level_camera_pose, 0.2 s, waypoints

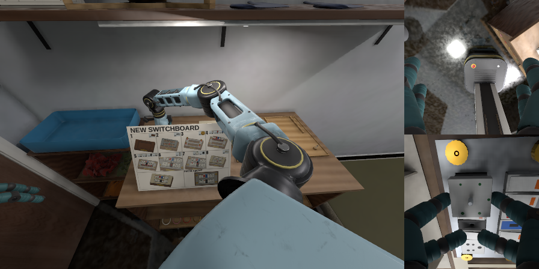R -192 540 523, 10 99 -2, -3 2 100, 41, tips 18 -29 132, 19 28 131, -19 14 109, -19 -13 109. L -463 354 76, 0 100 0, 58 0 81, 112, tips 19 66 131, 19 -66 131, -19 -66 131, -19 66 131. Base. Head -54 46. Camera 625, 0 72 70, 100 0 0
R452635381510599498497502600041t500500500i500500500m500500500r500500500 L384589269500600500558500581112t500500500i500500500m500500500r500500500 B500500500 E500500

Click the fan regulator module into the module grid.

R452636381512599498497503600026t500504499i500493498 L384588269500600500558500581112 E501500
